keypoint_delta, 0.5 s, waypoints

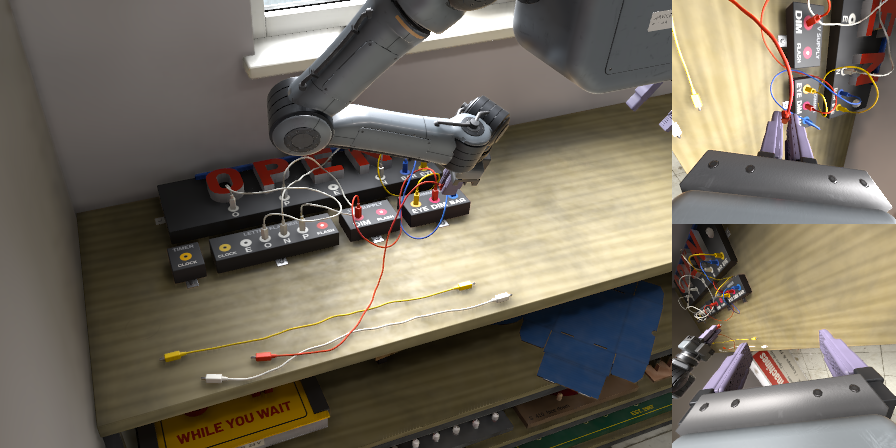R 636 658 1193, -53 85 -5, 84 53 12, 94. L 224 764 1095, -15 91 38, -8 -39 92, 11. Base. Camera 897, 0 62 79, 100 0 0

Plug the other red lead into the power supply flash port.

R500500500 L451514552456490491437476510
